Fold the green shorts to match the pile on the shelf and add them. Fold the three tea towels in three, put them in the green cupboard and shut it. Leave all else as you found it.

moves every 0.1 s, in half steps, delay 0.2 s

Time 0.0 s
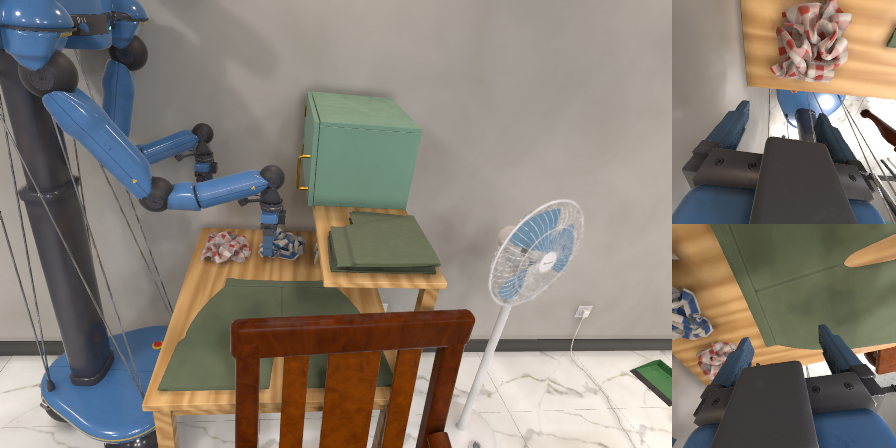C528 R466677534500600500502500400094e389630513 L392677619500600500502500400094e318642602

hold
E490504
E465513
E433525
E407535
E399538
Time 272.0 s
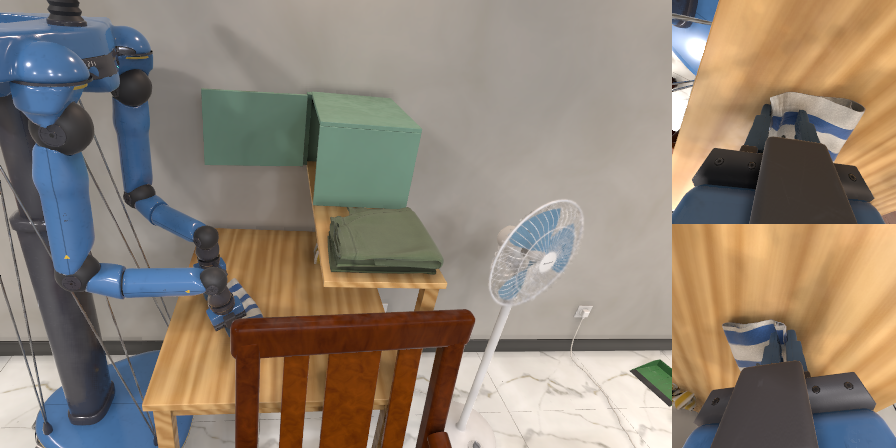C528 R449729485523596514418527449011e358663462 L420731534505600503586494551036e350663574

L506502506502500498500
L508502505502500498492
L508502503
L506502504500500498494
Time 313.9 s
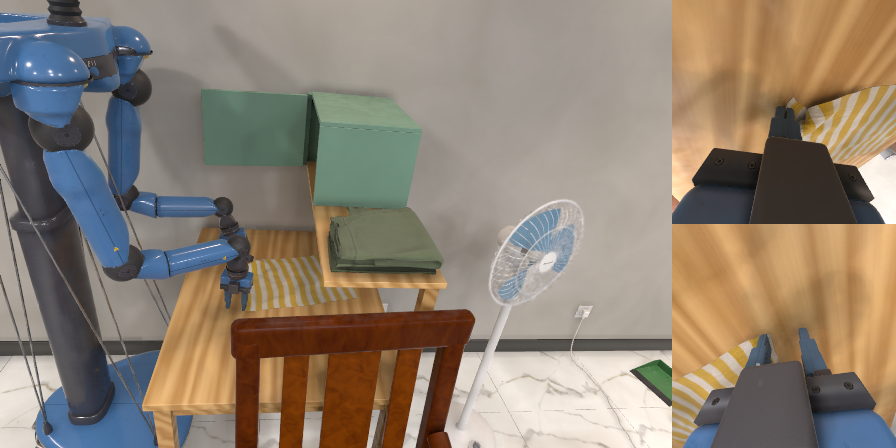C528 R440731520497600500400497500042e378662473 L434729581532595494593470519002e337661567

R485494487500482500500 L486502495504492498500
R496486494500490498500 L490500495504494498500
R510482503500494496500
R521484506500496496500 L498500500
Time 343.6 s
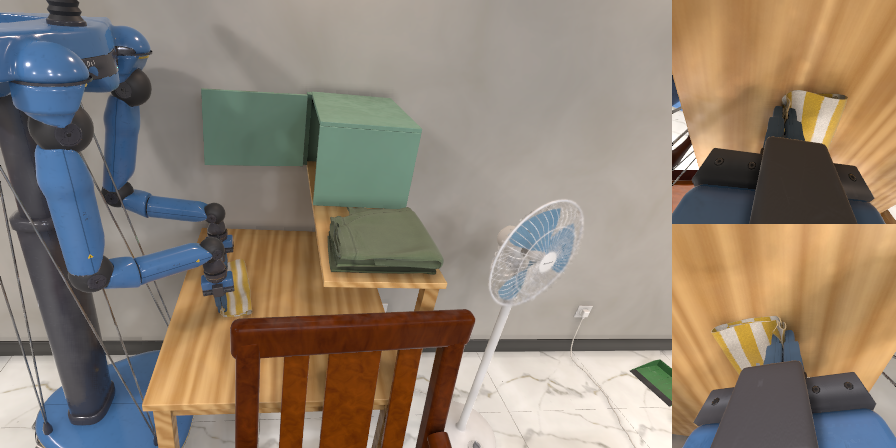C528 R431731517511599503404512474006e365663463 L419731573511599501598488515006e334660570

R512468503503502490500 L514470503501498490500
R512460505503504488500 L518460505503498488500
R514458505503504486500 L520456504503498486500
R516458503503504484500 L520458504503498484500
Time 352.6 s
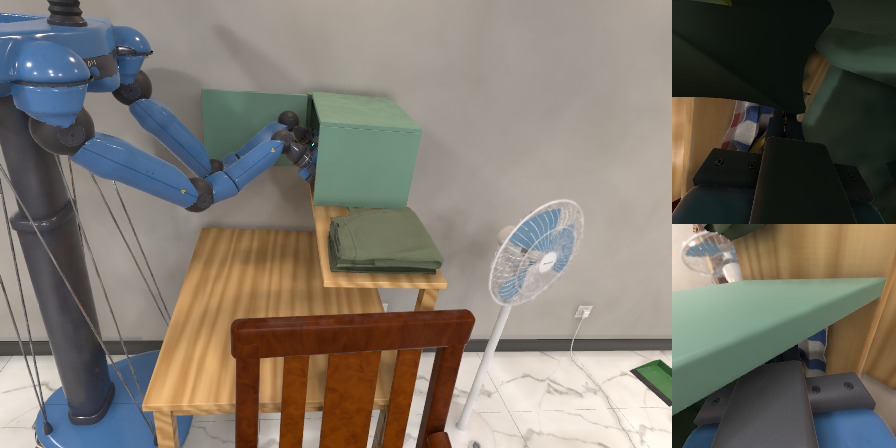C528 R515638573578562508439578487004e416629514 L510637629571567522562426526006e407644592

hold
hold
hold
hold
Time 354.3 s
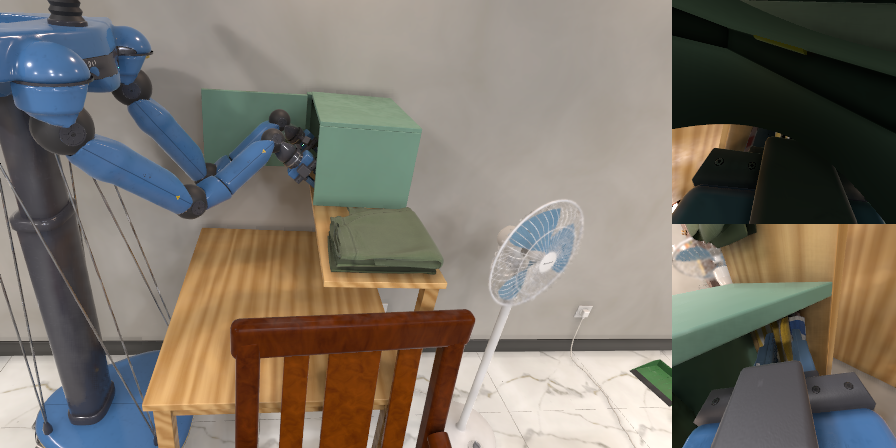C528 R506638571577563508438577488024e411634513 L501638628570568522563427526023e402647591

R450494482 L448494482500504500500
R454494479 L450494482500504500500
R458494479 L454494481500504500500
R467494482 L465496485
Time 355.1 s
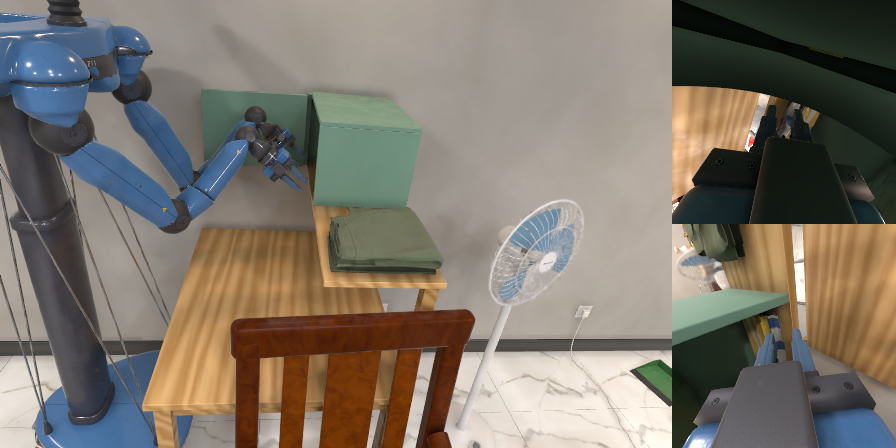C528 R487636564577563509438577488024e401644507 L481635621570568519565427523023e391654587

hold
R498500496 L498502498
R489506483500500504500 L485516487
R477514464501502508508 L472534474500502502492
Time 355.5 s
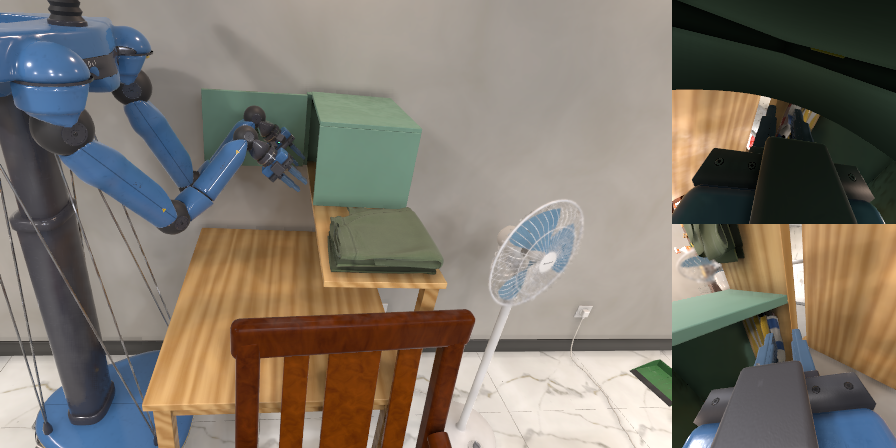C528 R487636564577563508438577488024e401644507 L481636621570569519565427523023e391654587

R463522441501504512500 L461552463
R452528425501504514516 L455566455500502502485
R450532420501504516500 L455574455502502498500
R452534417501504518508 L461576461505500492476
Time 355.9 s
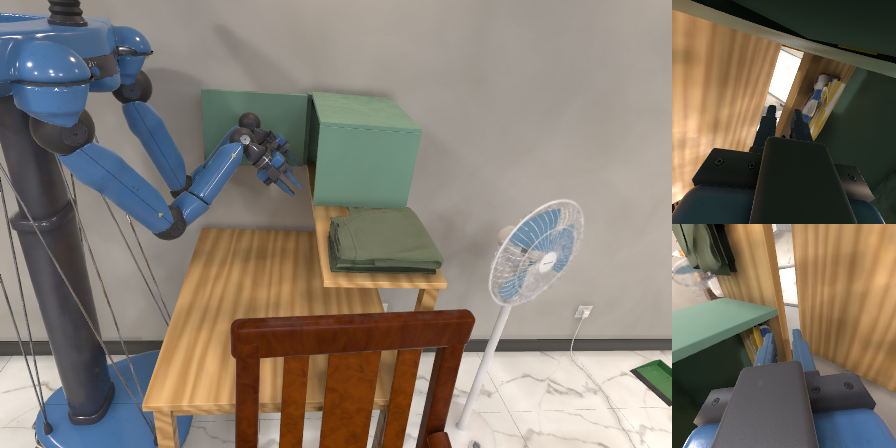C528 R482639556573568508433574490031e398647503 L476643616570569518566428522023e382658582

R454538419501502518500 L480574473511498481500
R458544421499500518508 L497568488512498471500
R460548421497500518500 L510558497514498467500
R462546421497500518508 L518546503513498465500
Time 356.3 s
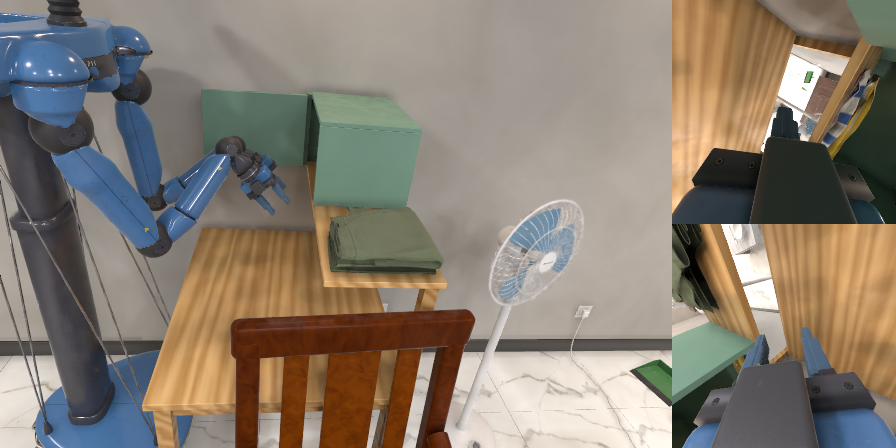C528 R471647538565576507424565492048e392655491 L468660608574563521560423519000e360663572

R462546419497500518500 L522528504511498463500
R462548419497502516508 L521512508509498463500
R460548421497502516500 L517504515509498463500
R460546421497500518508 L510504521509496463500
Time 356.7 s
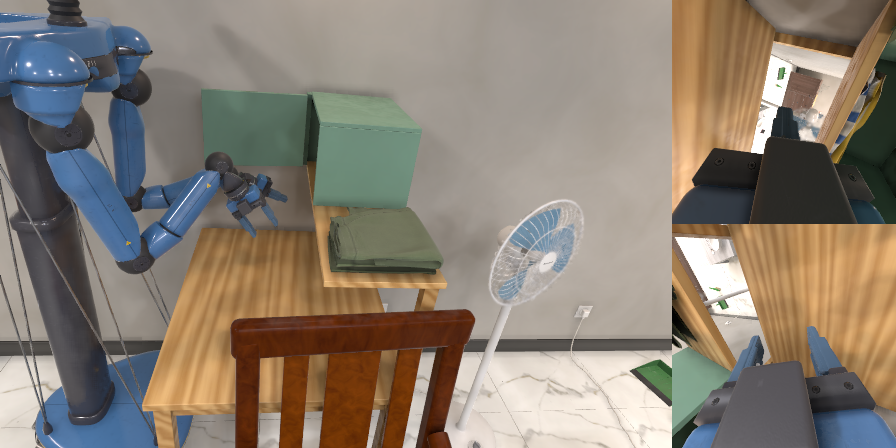C528 R463657520553584506416554491064e384660479 L472670608588540527538408512000e345662568

R460546423497500518500 L502506526509494465500
R458550425497500518500 L492508529509492465500
R454552427498500520500 L480504532509490465500
R453554429498500522500 L472500530509490465500
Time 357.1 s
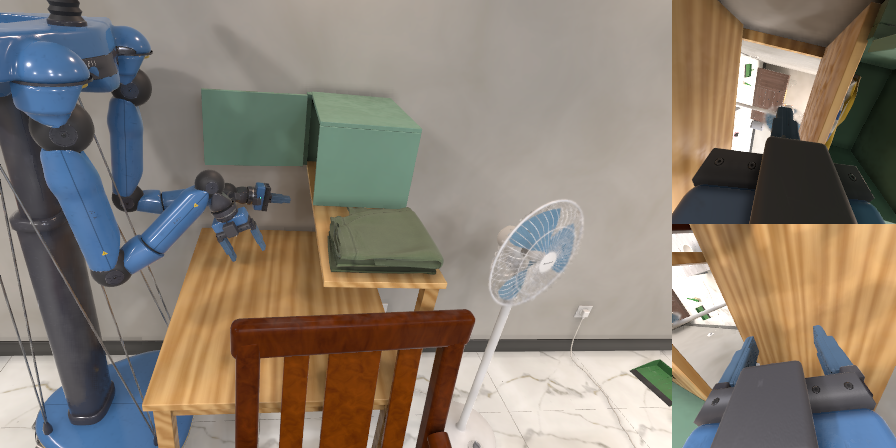C528 R454668503542591505410542490080e374663468 L474672612594512532511401506000e343662567

R453554431496500522500 L470494528509492465500
R453552433496500522500 L468488530511492465500
R462542447497500518500 L464482531513492465500
R473530462497500512500 L460480529513492465500
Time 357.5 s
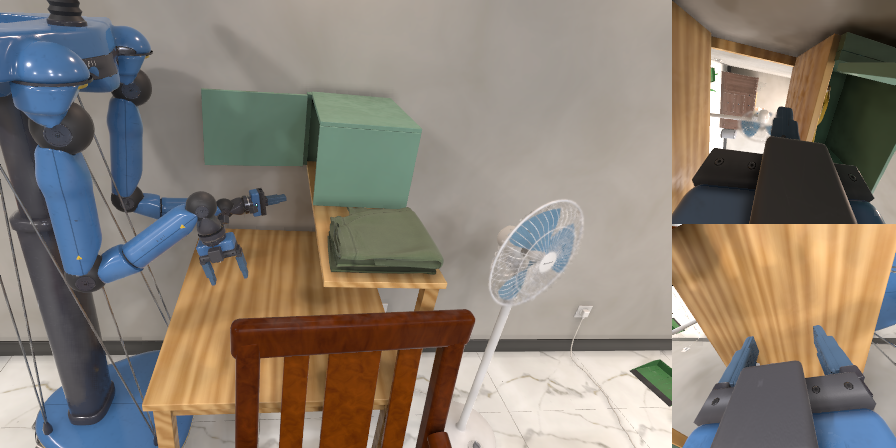C528 R443680487527596503404527490080e362663462 L469672618591485538485401498000e343662566

R484516479498500506500 L456478527513492465500
L452478526516492467500
L446478526516490469500
L442478524516490469500
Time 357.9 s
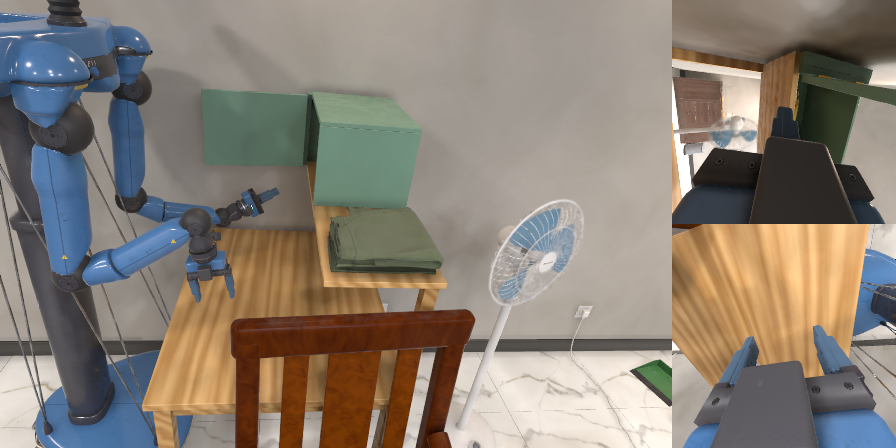C528 R437687478517599502402517489080e356662461 L460668625581458540460409487000e347662566

L438478523518492469500
L436476523520492468500
L434466529522490470500
L438462533520488474500
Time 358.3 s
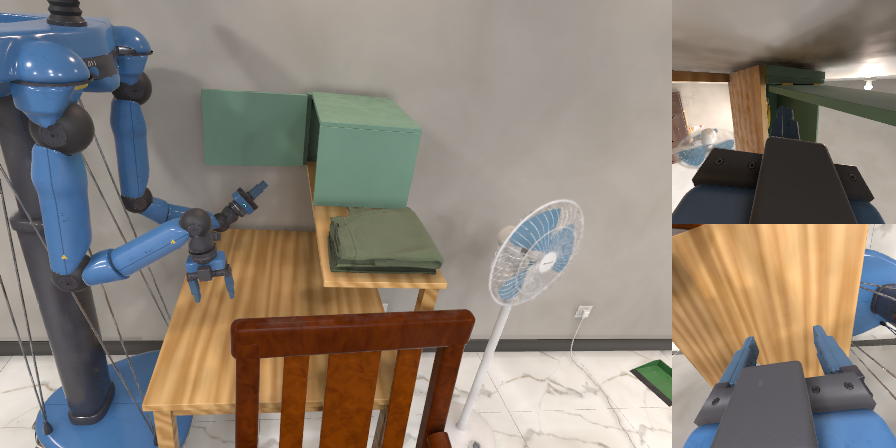C528 R437687478517599502402517489080e356662461 L445663631564433537439426471000e352663568

L461474521513492483500
hold
hold
hold
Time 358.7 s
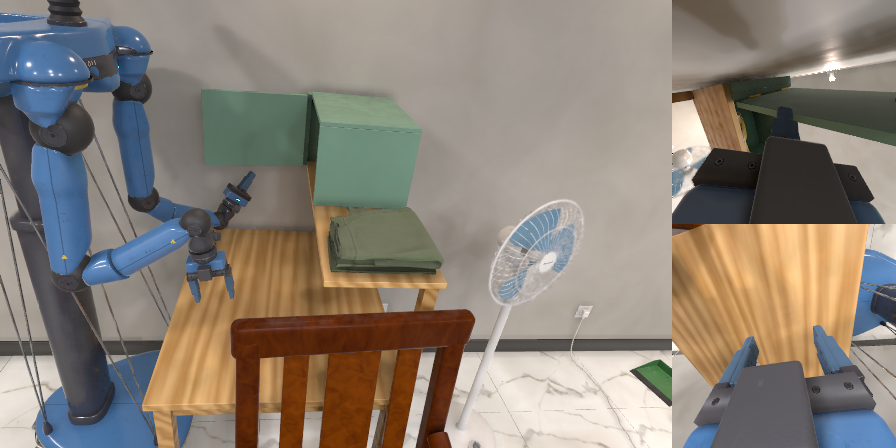C528 R437687478517599502402517489080e356662461 L435657636550420532431440459000e355663570

hold
L481488517504494496500
L466476529510490493500
L475466520508494495500
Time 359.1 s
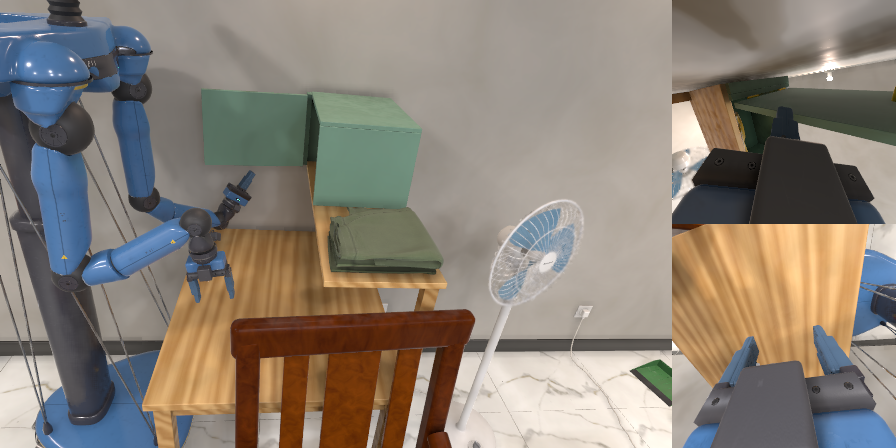C528 R437687478517599502402517489080e356662461 L435657636550419532431441459000e355663571

L492460507502498498500
L498454500
L500452498
L500464500
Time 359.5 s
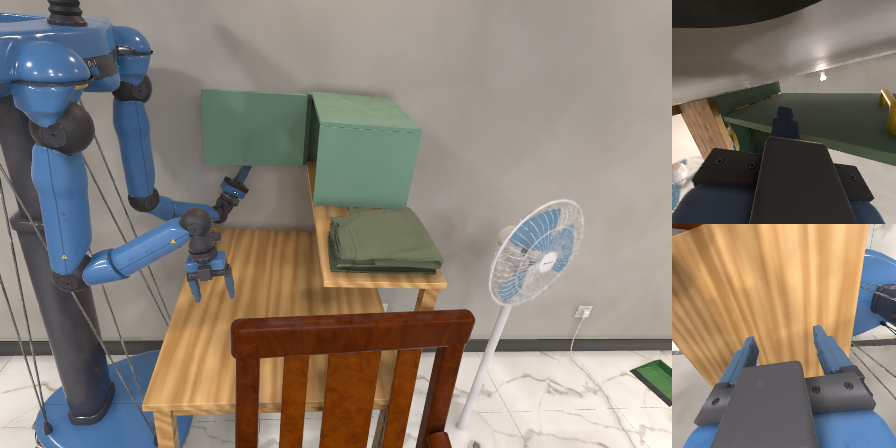C528 R437687478517599502402517489080e356662461 L430650640546416530431445453000e354663570

L500478498
L501490492
L503498482
L504500474500502500500
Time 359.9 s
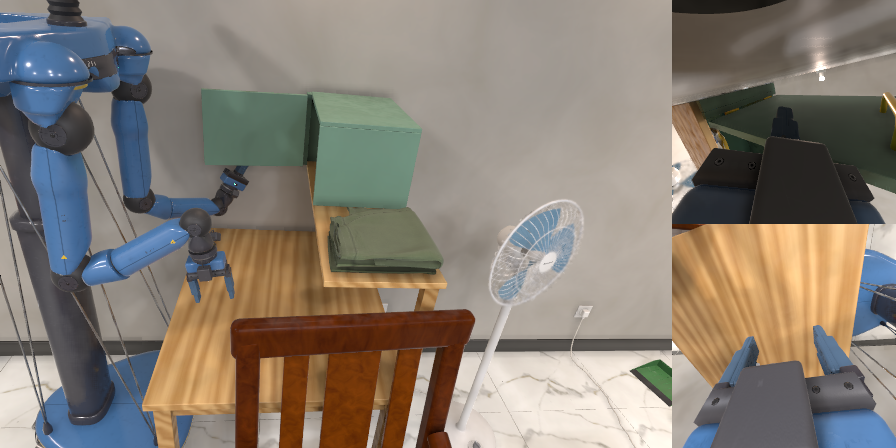C528 R437687478517599502402517489080e356662461 L430642640545416531431445453000e352663567

L505500465498506502500
L509500453498508502500
L512498443498508504500
L515498437498508504500
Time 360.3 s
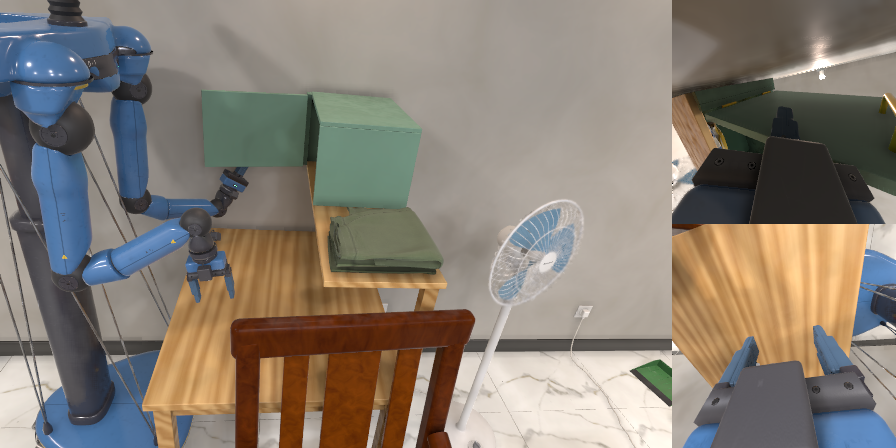C528 R437687478517599502402517489080e356662461 L431642634547417530430444455000e349663565

L519500434498510506500
L521500438496512506500
L522498442496514506500
L526498444497514508500
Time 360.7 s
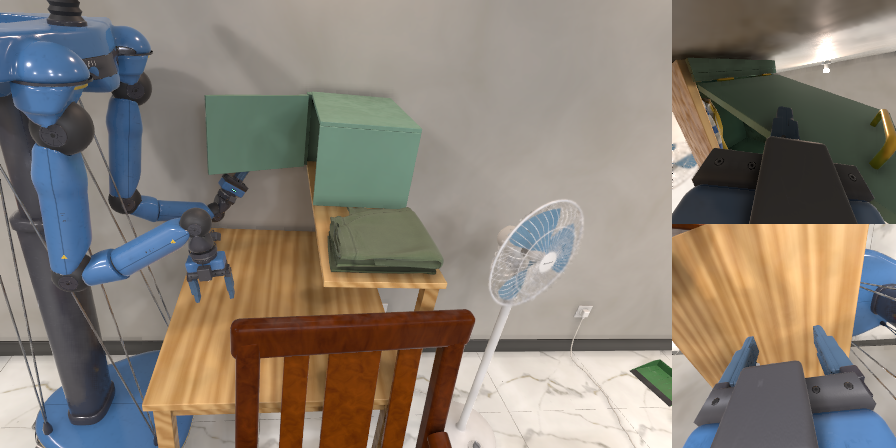C528 R437687478517599502402517489080e356662461 L434642621551419529429441461000e342662562

L528496444497514510500
L530496446497512510500
L534496447497512512500
L538496447497514512500
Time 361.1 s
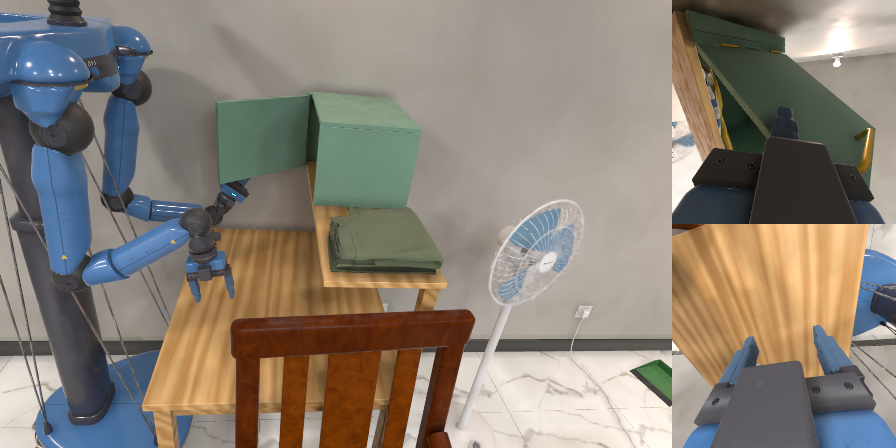C528 R437687478517599502402517489080e356662461 L440641608559423526429436470000e336661562

L542496449495514512500
L546494450497514514500
L551492452497514514500
L555494456497512514500
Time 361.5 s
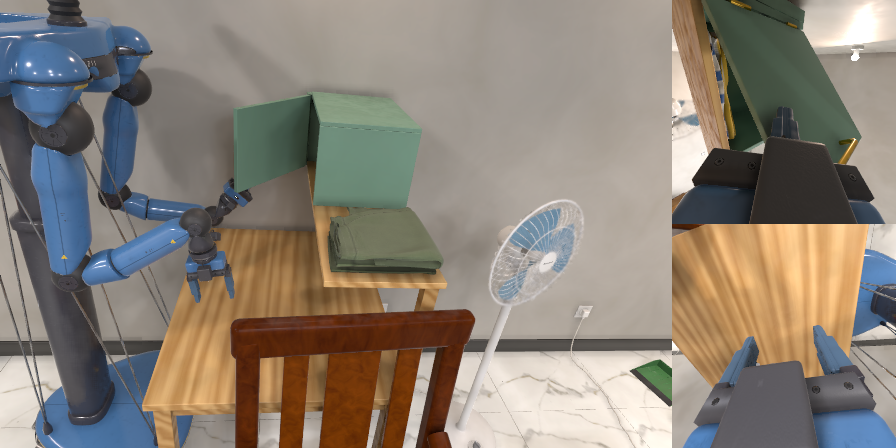C528 R437687478517599502402517489080e356662461 L448640596568430522433429479000e334660566

L557494460497512514500
L558492466497510514500
L556494470499508512500
L552494476499506512500
